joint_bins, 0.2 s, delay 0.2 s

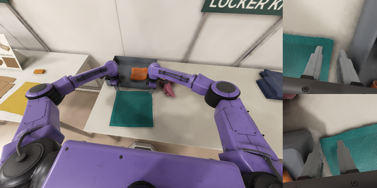R joints 85 12 78 69 -63 -91 -5, 553 -18 876, -1 0 -100, -100 0 1, 29. L joints 74 47 93 86 -70 -98 -20, 548 248 870, -2 0 -100, 100 0 -2, 30. Torso joints 782. Base. Head 7 57. Camera 120 9 1485, 54 7 -84, 12 -99 0

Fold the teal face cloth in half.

136 134 123 146 131 130 155 92 131 130 128 134 131 124 117 81 128 128 128 128 128 128
